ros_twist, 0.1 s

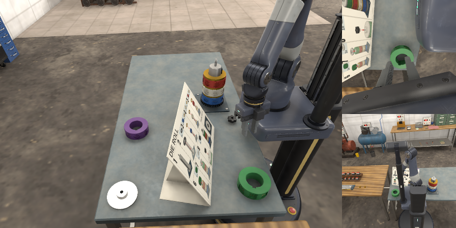R 212 197 216, -4 11 -99, -94 -33 0, 30. Base. Camera 495 778 815, 0 -76 -65, -100 3 -4

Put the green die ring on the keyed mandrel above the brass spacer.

twist: {linear: {x: -0.003, y: 0.030, z: -0.022}, angular: {x: -0.12, y: 0.01, z: 0.00}}
gripper: {position: 0.030}
cmd_vel: {linear: {x: 0.000, y: 0.000}, angular: {z: 0.00}}
